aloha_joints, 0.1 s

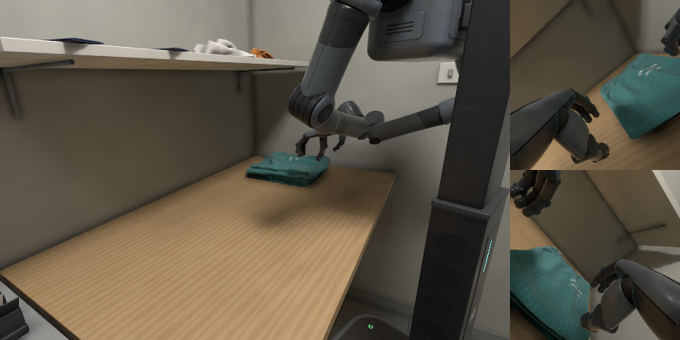R joints -23 17 -15 94 -37 1 35, 484 -251 958, 54 -4 -84, 80 32 50, 50, tips 17 14 124, 27 80 125, 6 80 124, -16 80 121. L joints 22 14 -82 88 -24 -89 106, 424 -43 959, 19 7 -98, -93 -29 -20, 50, tips 17 -14 124, 27 -80 125, 6 -80 124, -16 -80 121. Torso joints 908. Base. Camera -261 826 1251, 73 -61 -31, -65 -76 -3
[0.385, 0.242, -1.433, 1.535, -0.421, -1.558, 1.855, 0.52, 0.017, -0.014, 0.124, 0.027, -0.080, 0.125, 0.006, -0.080, 0.124, -0.016, -0.080, 0.121, -0.405, 0.300, -0.255, 1.635, -0.640, 0.024, 0.615, 0.52, 0.017, 0.014, 0.124, 0.027, 0.080, 0.125, 0.006, 0.080, 0.124, -0.016, 0.080, 0.121, 0.908, 0.000, 0.000, 0.000]

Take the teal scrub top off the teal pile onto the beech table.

[0.385, 0.242, -1.432, 1.535, -0.421, -1.557, 1.855, 0.52, 0.017, -0.014, 0.124, 0.027, -0.080, 0.125, 0.006, -0.080, 0.124, -0.016, -0.080, 0.121, -0.393, 0.293, -0.238, 1.631, -0.638, -0.010, 0.618, 0.52, 0.017, 0.013, 0.124, 0.027, 0.080, 0.125, 0.006, 0.080, 0.124, -0.016, 0.080, 0.121, 0.908, 0.000, 0.000, 0.000]
